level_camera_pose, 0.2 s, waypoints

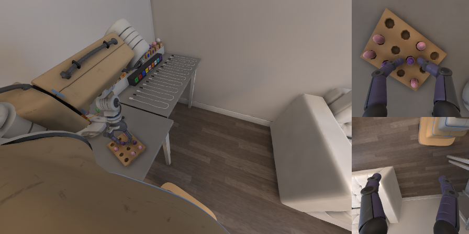R 487 285 -7, 0 100 0, -85 0 53, 126, tips 0 -74 146, 0 74 147. L -280 556 292, -2 97 -26, -100 0 5, 29, tips 0 23 146, 0 -22 146. Base. Head 32 50. Camera 587, 0 77 64, 100 0 0
R622571248500600500415500553126t500500500i500500500 L430639323498597474400500505029t500500500i500500500 B500500500 E500500

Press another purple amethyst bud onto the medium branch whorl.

L430639323498597474400500505030i500499500 E499500
